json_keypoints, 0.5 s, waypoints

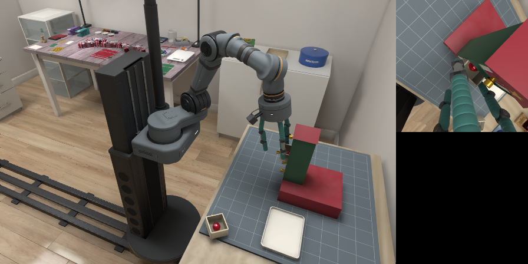R 525 -8 171, 24 1 -97, 97 0 24, 75. Base. Camera 561 -795 804, -32 73 -61, 92 40 0
{"arm": {"points": [496.5, -8.5, 287.9, 479.0, -7.8, 160.2, 570.8, -7.5, 182.5]}, "base": [0.0, 0.0, 0.000]}

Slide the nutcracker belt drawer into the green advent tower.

{"arm": {"points": [474.3, -8.2, 285.2, 477.2, -7.9, 162.1, 530.9, -7.6, 175.8]}}
